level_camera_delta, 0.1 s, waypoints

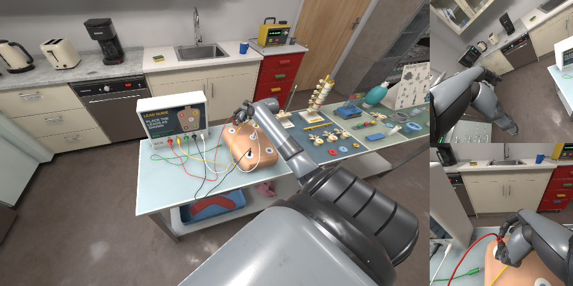R 103 530 642, -58 81 -6, 4 11 99, 1, tips 17 33 108, 25 56 110, 6 45 63, -14 43 56. L -515 64 130, 0 100 0, 58 0 -81, 96, tips 17 13 122, 29 -106 123, 6 -107 125, -18 -107 121. Base. Head -36 47. Camera 662, 0 74 68, 100 0 0

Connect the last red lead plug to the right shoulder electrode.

R497516498495506519501t503513494i499487491m500500500r500500500 L500500500 B500500500 E503499
